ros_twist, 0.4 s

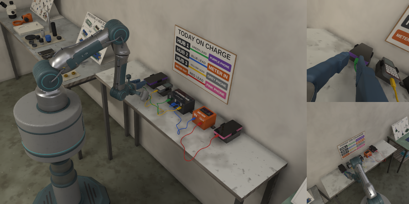R 599 162 905, 82 53 -23, 56 -82 9, 24. Base. Camera -6 -1445 2024, 31 74 -59, 92 -38 1

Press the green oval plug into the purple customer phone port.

twist: {linear: {x: -0.003, y: 0.006, z: 0.002}, angular: {x: 0.00, y: 0.00, z: 0.00}}
gripper: {position: 0.024}
cmd_vel: {linear: {x: 0.000, y: 0.000}, angular: {z: 0.000}}
